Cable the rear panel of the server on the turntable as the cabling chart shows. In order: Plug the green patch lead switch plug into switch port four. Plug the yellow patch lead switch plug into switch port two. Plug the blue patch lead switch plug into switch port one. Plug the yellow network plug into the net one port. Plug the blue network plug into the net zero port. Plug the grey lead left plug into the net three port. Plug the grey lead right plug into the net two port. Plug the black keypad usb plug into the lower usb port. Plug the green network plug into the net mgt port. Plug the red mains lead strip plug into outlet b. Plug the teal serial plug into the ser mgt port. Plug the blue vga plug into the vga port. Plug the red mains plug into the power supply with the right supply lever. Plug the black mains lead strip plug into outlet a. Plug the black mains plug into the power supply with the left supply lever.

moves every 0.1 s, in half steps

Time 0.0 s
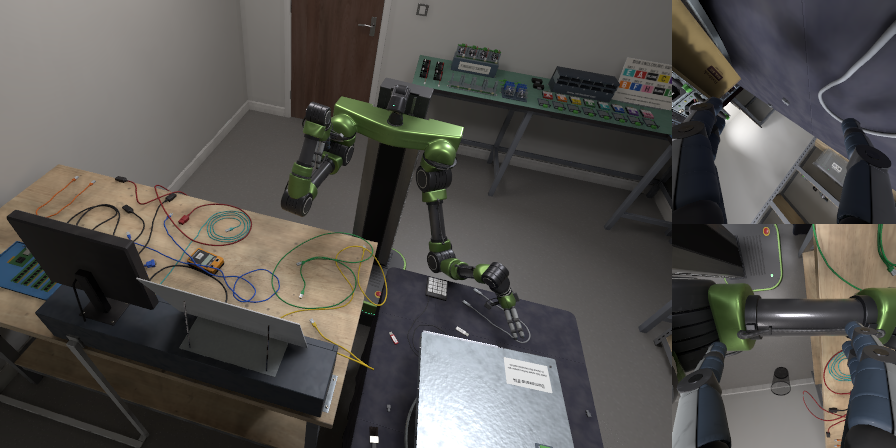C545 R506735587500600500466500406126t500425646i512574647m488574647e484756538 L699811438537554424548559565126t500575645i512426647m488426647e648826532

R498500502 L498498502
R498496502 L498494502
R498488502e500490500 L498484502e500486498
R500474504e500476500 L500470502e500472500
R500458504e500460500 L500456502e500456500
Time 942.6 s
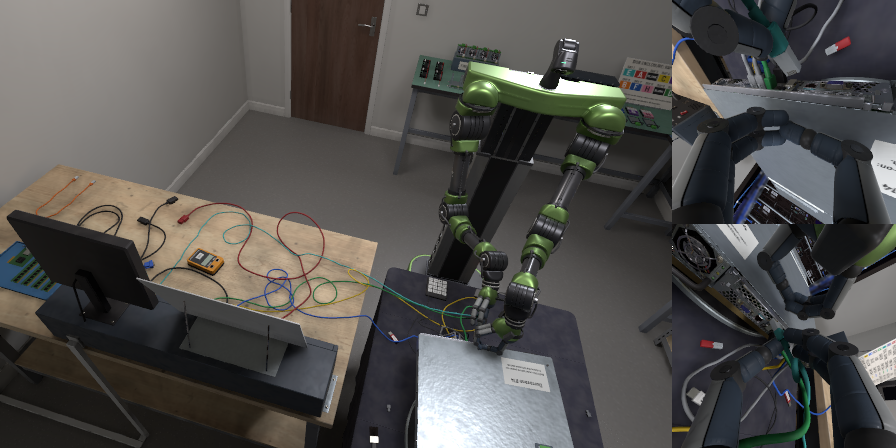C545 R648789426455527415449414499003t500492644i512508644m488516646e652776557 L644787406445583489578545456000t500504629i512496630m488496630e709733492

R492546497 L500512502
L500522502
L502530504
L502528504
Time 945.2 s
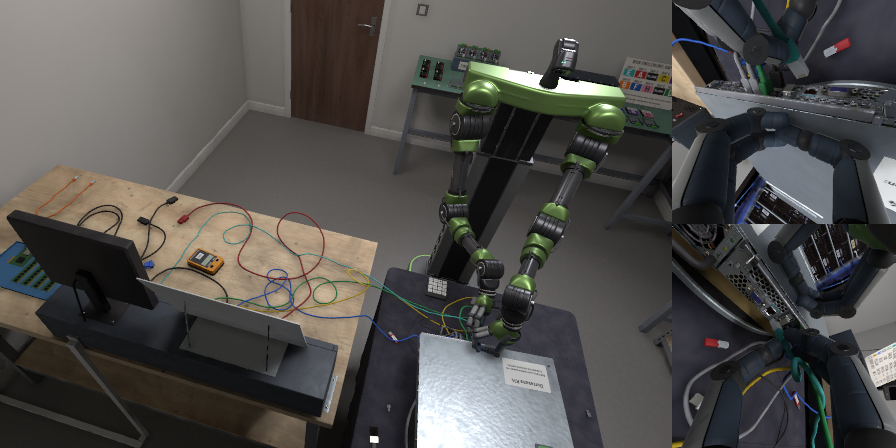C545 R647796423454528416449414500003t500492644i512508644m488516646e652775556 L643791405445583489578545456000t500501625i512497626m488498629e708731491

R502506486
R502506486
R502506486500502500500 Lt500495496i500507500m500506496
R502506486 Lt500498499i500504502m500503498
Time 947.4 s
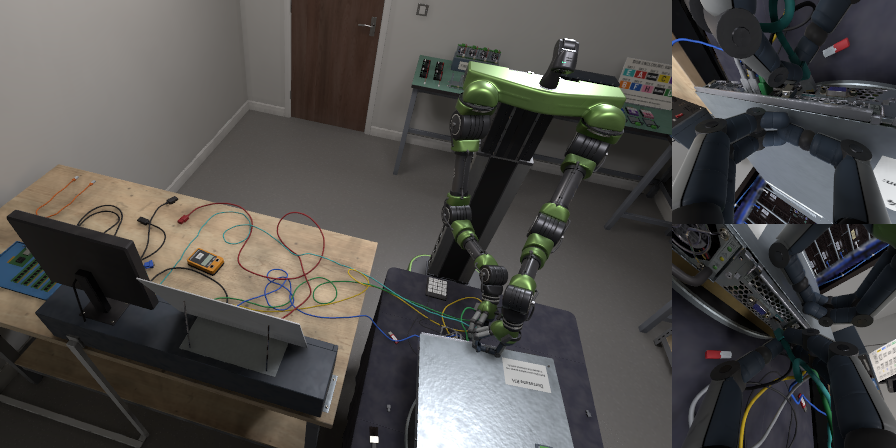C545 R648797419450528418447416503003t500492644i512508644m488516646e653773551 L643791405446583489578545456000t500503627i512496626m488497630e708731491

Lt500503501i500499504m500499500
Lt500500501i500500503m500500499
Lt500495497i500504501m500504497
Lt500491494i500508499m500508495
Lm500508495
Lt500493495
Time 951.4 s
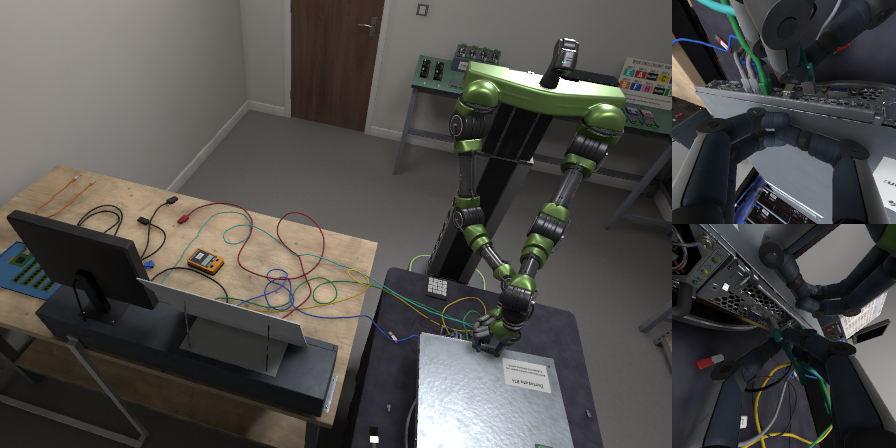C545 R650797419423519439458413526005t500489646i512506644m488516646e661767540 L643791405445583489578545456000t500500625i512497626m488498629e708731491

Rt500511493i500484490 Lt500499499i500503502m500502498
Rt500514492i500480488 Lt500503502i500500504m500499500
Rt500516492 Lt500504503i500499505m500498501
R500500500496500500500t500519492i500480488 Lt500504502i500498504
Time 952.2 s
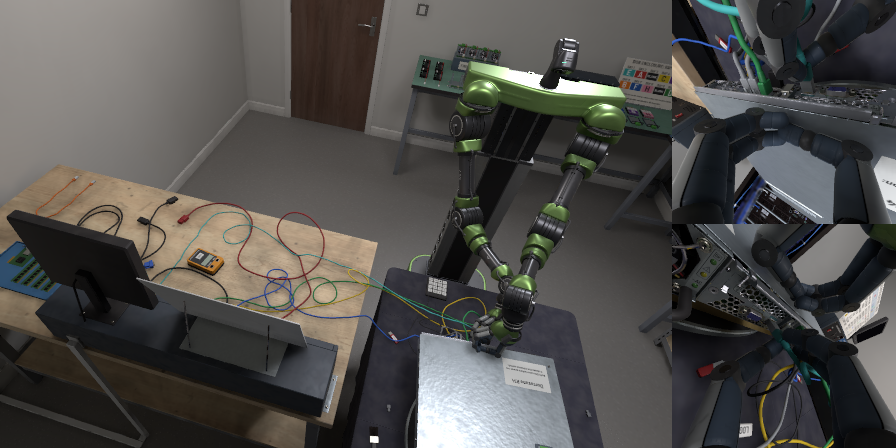C545 R650798419423513437458416534003t500491645i512507644m488516646e660768542 L643791405445583489578545456000t500503626i512496626m488497630e708731491

R500506500481498506500 Lt500491494i500508499m500508494
R500506500483498508500t500502500i500492497 Lm500508495
R500504500484498502500t500503500i500487495 Lt500493496
R500504500486500500500t500505499i500483492
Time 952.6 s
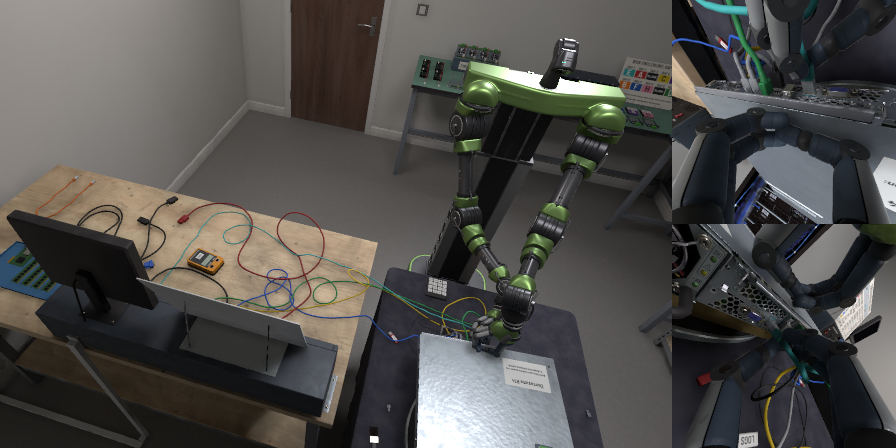C545 R650799419424505435459419542005t500489646i512506644m488516646e660769544 L643791405445583489578545456000t500500625i512497625m488498629e708731491

R500504498488500501500t500508498i500481491 Lt500493496i500508500
R500504498491500505500t500512496i500480489
R500504498493500505500t500516493i500480488 Lt500495496i500507500m500506496
R500504496492500501500 Lt500499499i500503502m500503498
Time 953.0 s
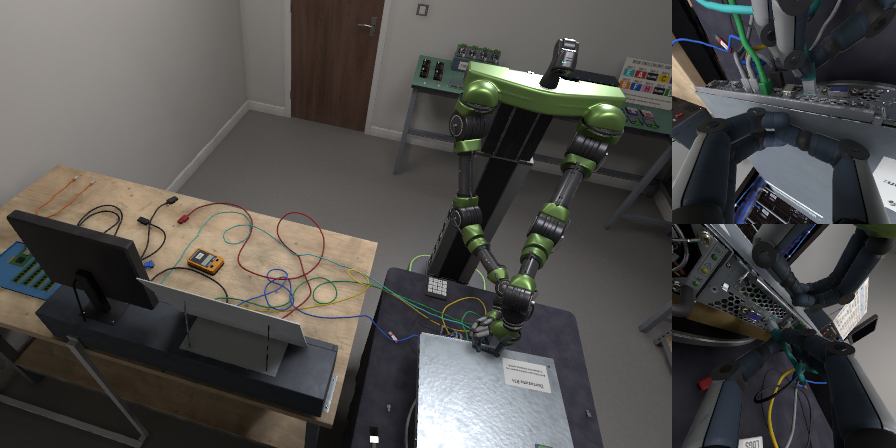C545 R650799419424501435461420546004t500489646i512505644m488516646e660769544 L643791405445583489578545456000t500500625i512497626m488498629e708731491

R500504496 Lt500503502i500500504m500500501
R500504496496500500500 Lt500504502i500498504m500498501
Lt500504502
Li500498504
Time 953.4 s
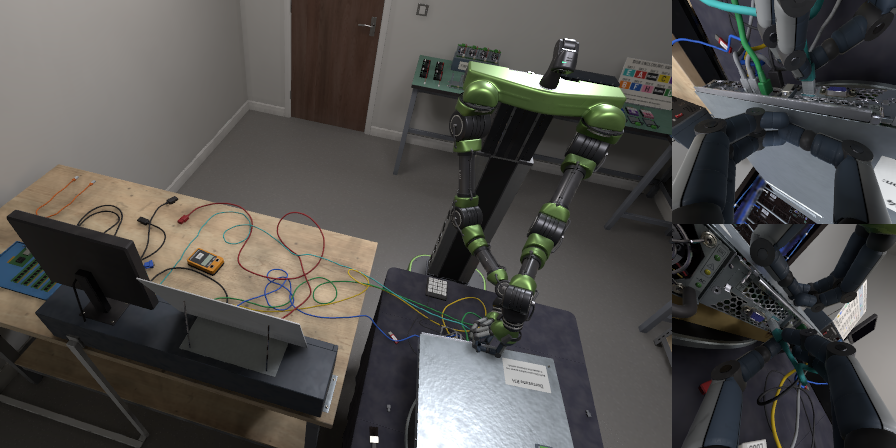C545 R650800418424499435461421547004t500490646i512506644m488516646e661769543 L643791405445583489578545456000t500503626i512496626m488497630e708731491

Lm500499500
Lt500498499i500502502m500502498
Lt500493496i500506501m500506496
Lt500491494i500508499m500508494
Lt500492495m500508495
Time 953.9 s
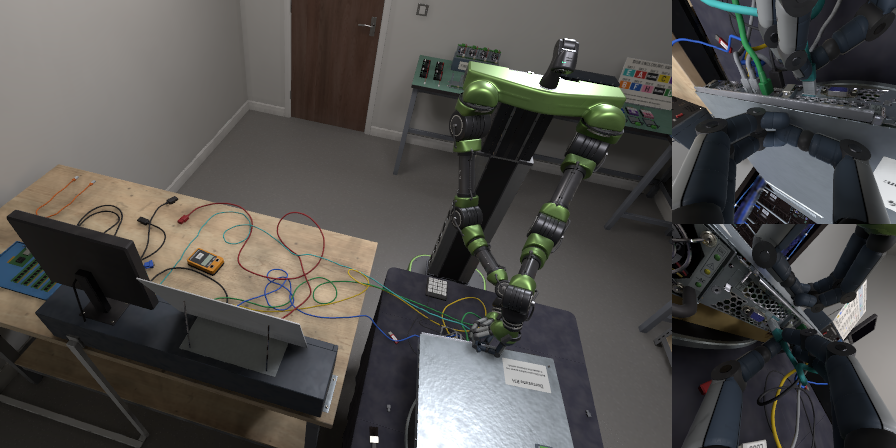C545 R650800418424499435461421548004t500490646i512506644m488516646e661769543 L643791405445583489578545456000t500501625i512497626m488498629e708731491

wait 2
R498500496 Lt500493496i500508500
R497500492
R497500490 Lt500495496i500506500m500506496
R497500488 Lt500499499i500503502m500502498
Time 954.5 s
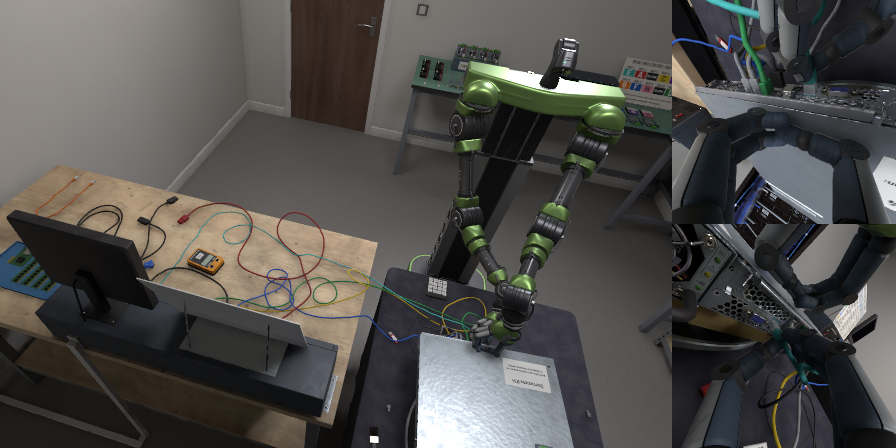C545 R650800417424499435461421548004t500490646i512506644m488516646e661769543 L643791405445583489578545456000t500501625i512497626m488498629e708731491

R497500488 Lt500503502i500500504m500500501
R497500488t500504498i500491495 Lt500504503i500498505m500498501
R497500488t500507496i500487492 Li500498504
R497500488t500509495i500482489 Lt500503501
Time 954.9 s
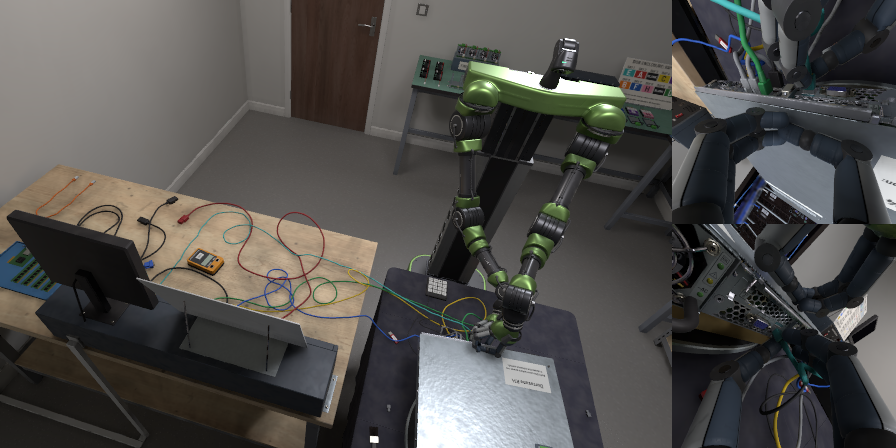C545 R649800415424499435461421548004t500490645i512507644m488516646e661768541 L643791405445583489578545456000t500503627i512496626m488496631e708731491

R497502490t500512494i500480488
Rt500513494 Lt500498499i500502502m500503498
R499500492t500515494 Lt500493496i500506500m500506496
Lt500491494i500508499m500508494
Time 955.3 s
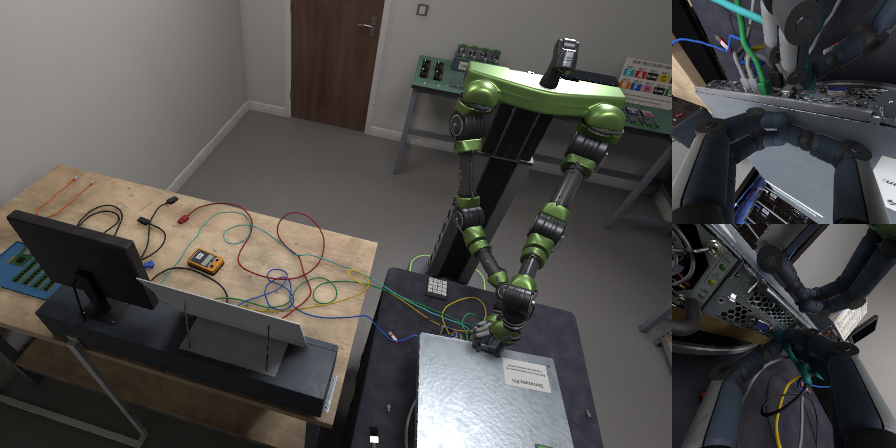C545 R649800415424499435461421547003t500492644i512508643m488516646e661767540 L643791405445583489578545456000t500502625i512496626m488498630e708731491

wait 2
R497498494 Lt500493496m500507496
Li500508499m500508496
R498498496
R498498500 Lt500496498i500505501m500505497
R498498502 Lt500501501i500501503m500501499
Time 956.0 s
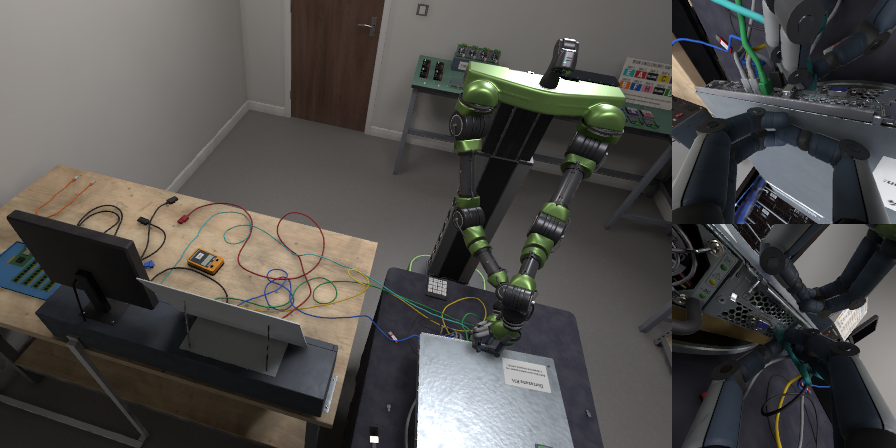C545 R649800415424499435461421547003t500492645i512508644m488516646e661767540 L643791405445583489578545456000t500501626i512497626m488498630e708730491

R499500504 Lt500504503i500499504m500498501
R499500506 Lt500504502i500499504
Li500499504m500499500
R501500506
Lt500498499i500503502m500503498
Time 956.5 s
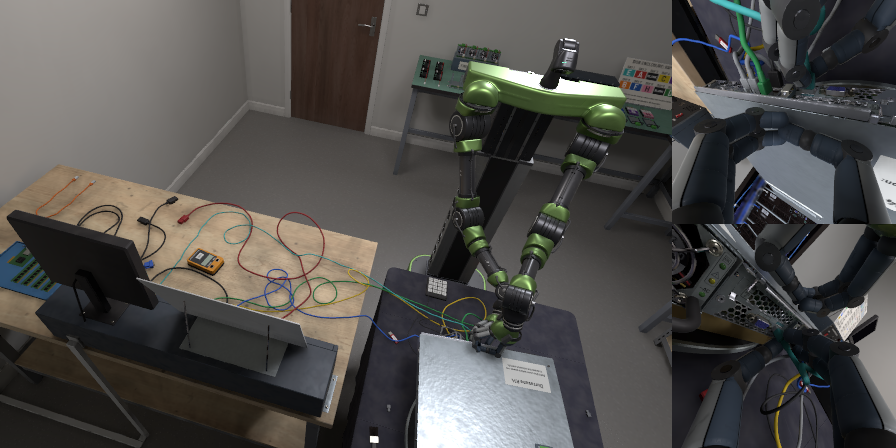C545 R649800416424499435461421547003t500491645i512508644m488516646e661768541 L643791405445583489578545456000t500503627i512495627m488496631e708731491

Lt500493495i500506499m500507495
Lt500491494i500509499m500508494
hold
Lm500507495
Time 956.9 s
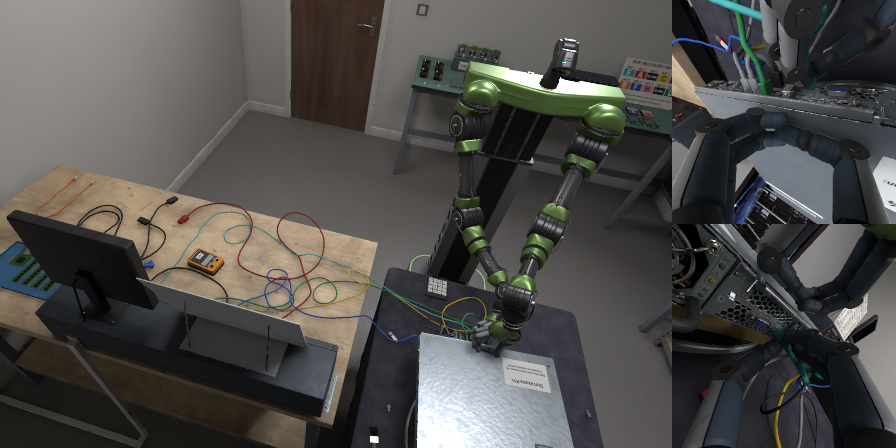C545 R649800416424499435461421547003t500491645i512507643m488516646e661768541 L643791405445583489578545456000t500500625i512496626m488498629e708731491

hold
Rt500484499i500513500m500515500 Lt500493496m500508495
Rt500487497i500511499
Rt500488496i500510498m500515500 Lt500495497i500507500m500506496
Rt500492500i500515501m500509500 Lt500499499i500503502m500502498
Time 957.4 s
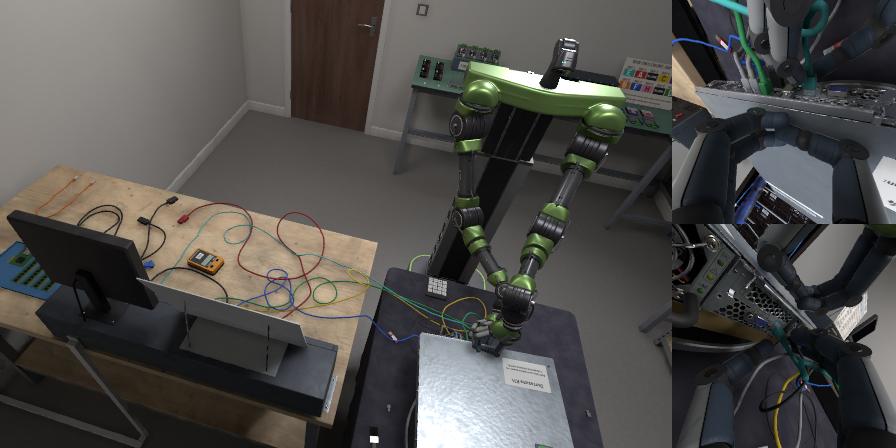C545 R649800416424499435461421547024t500480643i512515643m488528647e661768542 L643791405445583489578545456000t500500625i512497626m488498629e708731491

Rt500498502i500519503 Lt500503502i500500504m500499501
Rt500501503i500516504 Lt500504502i500499504m500498501
Rt500503502i500508503 Lt500504502i500499504
Rt500503501 Li500499504
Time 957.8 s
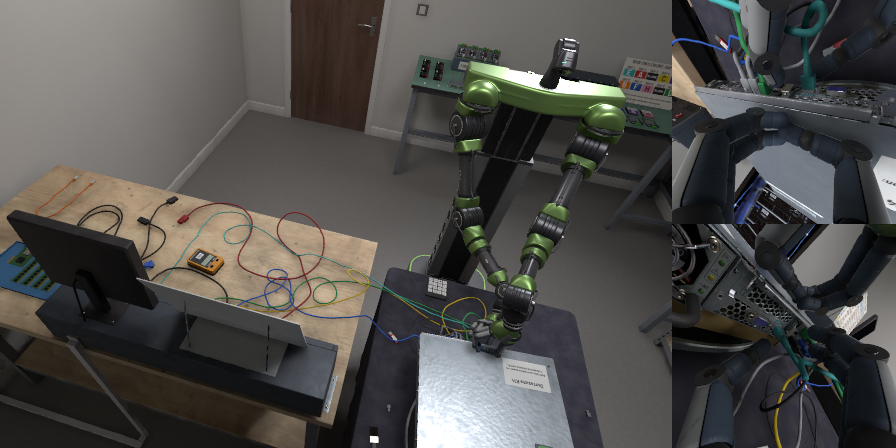C545 R649800416424499435461421547039t500478645i512534646m488534647e661768542 L643791405445583489578545456000t500503626i512496626m488496630e708731491

hold
Lt500498499i500502502m500503498
Lt500493495i500506500m500507495
Lt500491494i500508499m500508494
hold
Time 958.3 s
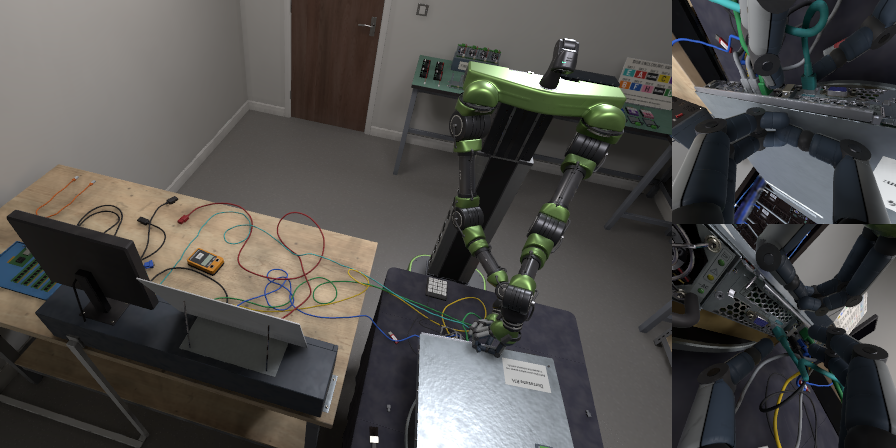C545 R649800416424499435461421547038t500480645i512534647m488534647e661768542 L643791405445583489578545456000t500501625i512497626m488498629e708731491

hold
R506500501 L502510504m500507496
R514498500 L502504502t500493496i500508499
R523496503 L500494502
R529494505 L500482502
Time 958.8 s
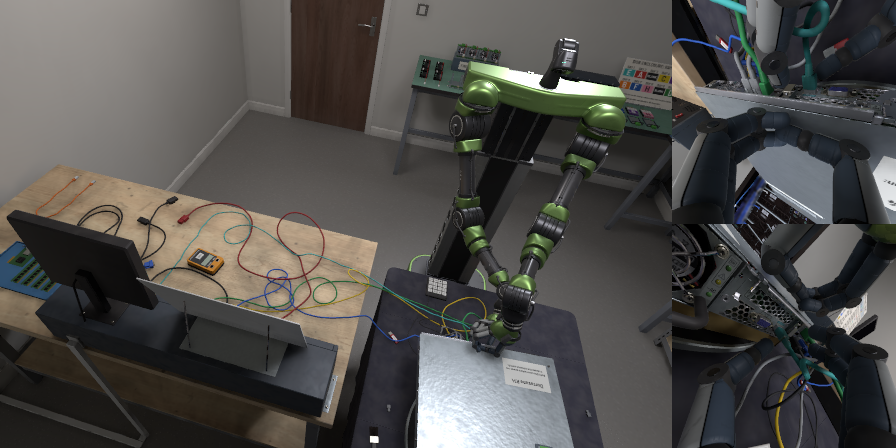C545 R651800416424499435461421547038t500480645i512534647m488534647e661768541 L643791405446583489578545456000t500501625i512497626m488498629e708731491

R531490510 L500464500t500498499i500503501m500503498
R534482516 L500444498t500503501i500499502m500499500
R536472528 L501426494t500505503i500497503m500497501
R533462540 L505414491t500503502
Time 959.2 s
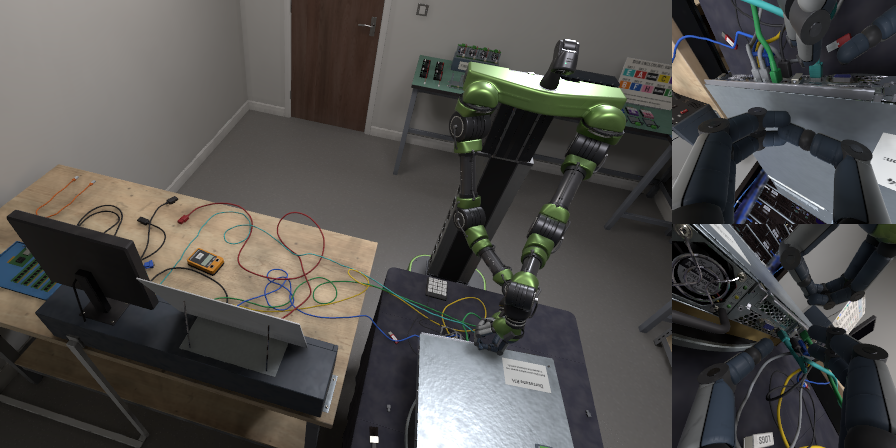C545 R656798418424499435461421547038t500480645i512534647m488534647e663768543 L643784404445583489578545456000t500503627i512497629m488497630e708731491

R533448552 L507406489t500502501m500499500
R530438565 L507404489
R525428571 L505412491i500499500
R521428574 L505426493m500501500
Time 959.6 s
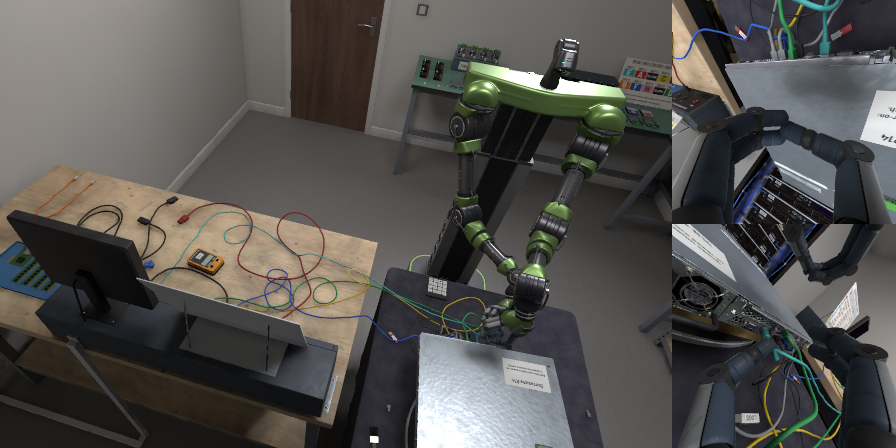C545 R661789427424500435460421547038t500480645i512534647m488534647e663772551 L644770402445583489578545456000t500505628i512495630m488495631e708726489

R513446555 L504448498
R508468533
Lt500499500i500501500m500501499
hold
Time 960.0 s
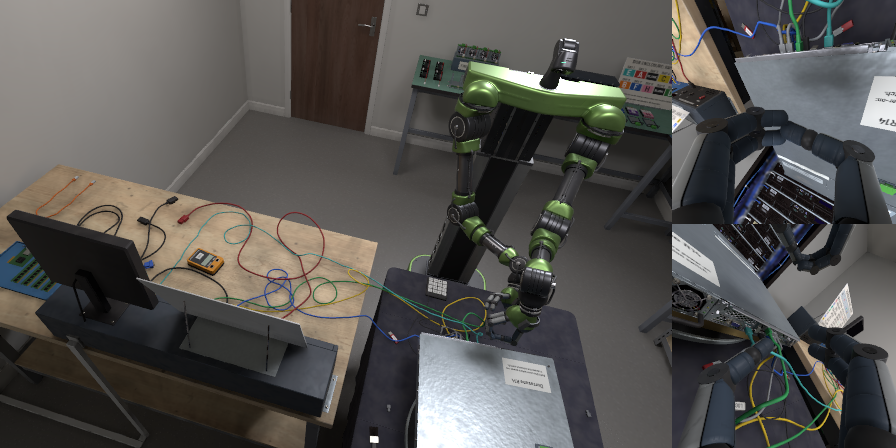C545 R662783434424500435460421547038t500480645i512534647m488534647e662775556 L644764402445583489578545456000t500505628i512495630m488496631e707724488

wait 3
Lm500501499
hold
R499498504 Lm500502499
Lt500499500
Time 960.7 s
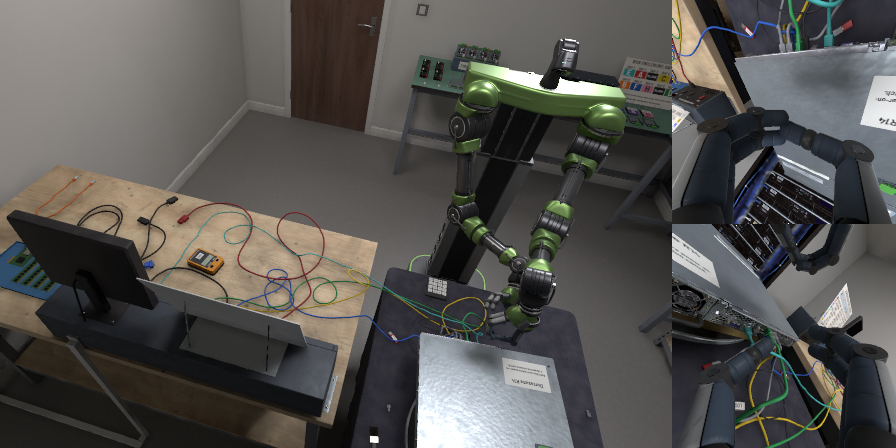C545 R663783434424499435461421547038t500480645i512534647m488534647e662775556 L644764402445583489578545456000t500505628i512496630m488496630e707724488

Li500502499
hold
hold
Li500501500m500501500
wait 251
Lt500501502i500500501m500500501
Lt500513512i500492507m500492507
Lt500538520i500470519m500470519
